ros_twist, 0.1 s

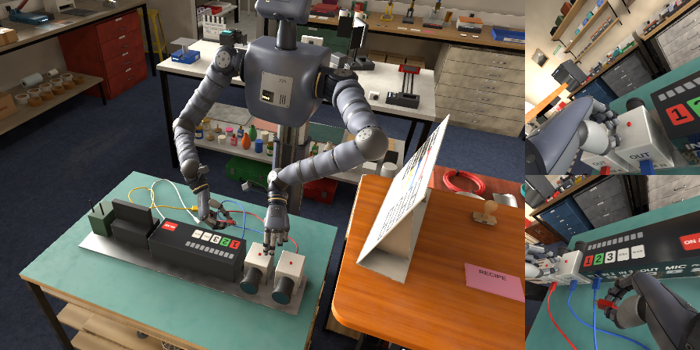R 491 10 84, -29 79 -53, 91 6 -41, 6, tips 15 38 124, 24 59 125, 6 59 125, -10 41 57, -22 41 52. L 566 207 119, 32 13 -94, -86 -37 -35, 13, tips 15 -34 124, 24 -62 125, 6 -63 125, -10 -40 66, -21 -39 60. Base. Camera 1264 497 979, -72 -34 -60, -45 89 4

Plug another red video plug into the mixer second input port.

right_twist: {linear: {x: -0.010, y: 0.011, z: 0.014}, angular: {x: 0.30, y: 0.67, z: -0.62}}
right_gripper: {position: 0.000}
right_thumb: {thumb_x: 0.000, thumb_y: 0.000, thumb_z: 0.000}
right_index: {index_x: 0.000, index_y: 0.000, index_z: 0.000}
right_middle: {middle_x: 0.000, middle_y: 0.000, middle_z: 0.000}
right_ring: {ring_x: 0.004, ring_y: 0.017, ring_z: -0.007}
right_little: {little_x: -0.006, little_y: 0.016, little_z: -0.015}
left_twist: {linear: {x: 0.000, y: 0.000, z: 0.000}, angular: {x: 0.00, y: 0.00, z: 0.00}}
left_gripper: {position: 0.032}
left_thumb: {thumb_x: 0.000, thumb_y: 0.000, thumb_z: 0.000}
left_index: {index_x: 0.000, index_y: 0.000, index_z: 0.000}
left_middle: {middle_x: 0.000, middle_y: 0.000, middle_z: 0.000}
left_ring: {ring_x: 0.000, ring_y: 0.000, ring_z: 0.000}
left_little: {little_x: 0.000, little_y: 0.000, little_z: 0.000}
cmd_vel: {linear: {x: 0.000, y: 0.000}, angular: {z: 0.00}}
